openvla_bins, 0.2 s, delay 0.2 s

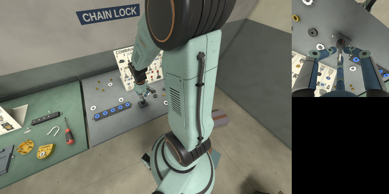R -22 -4 699, 6 57 82, -90 39 -20, 21, tips 0 -20 147, 16 9 146, -16 9 146. Base. Camera 672, 0 -58 -82

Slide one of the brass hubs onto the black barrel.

128 120 118 125 121 133 54 128 125 128 131 130 128 125 130 128 128 128 128
